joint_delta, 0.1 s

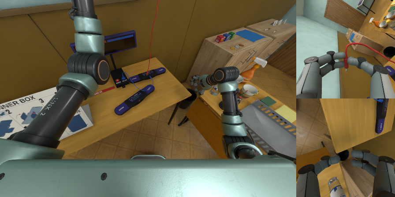R joints 19 26 109 35 -96 -8, 574 -310 144, 47 16 -87, 82 30 49, 23, tips 0 -21 129, 12 19 131, -12 20 130. L joints 83 -9 71 47 -85 0, 683 -26 656, 52 -83 -21, -40 -2 -92, 4, tips 0 12 129, 12 -9 130, -12 -9 131. Torso joints 659. Base. Head 0 55. Camera 127 1 650, 57 0 -82, 0 -100 0

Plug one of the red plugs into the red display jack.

R500500500500500500501t500501500i500500500m500500500 L500500500500500500496t500493496i500505498m500506497 B500500500 E500500
